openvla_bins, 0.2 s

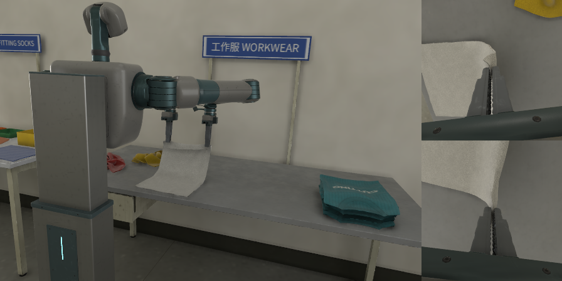R -19 24 1614, -8 99 12, 28 -10 96, 4. L -247 -1 1678, -8 99 13, 28 -10 96, 4. Base. Camera 1375, 5 -97 -22

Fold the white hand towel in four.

129 133 133 130 128 128 6 129 132 133 130 128 128 4 128 128 128
